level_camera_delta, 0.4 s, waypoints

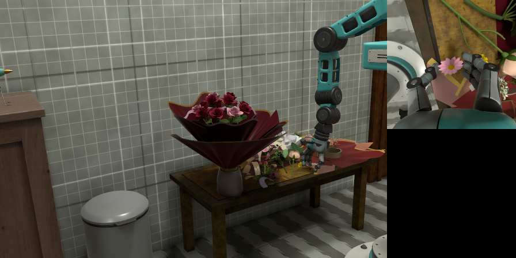R 469 581 1486, -27 96 3, -38 -14 91, 41, tips 0 -28 122, 19 26 123, 0 28 123, -19 26 123. Camera 604, -1 25 97, 100 6 0

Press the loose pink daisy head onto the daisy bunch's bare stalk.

R500504500500500500497t500502500i500500500m500498500r500500500
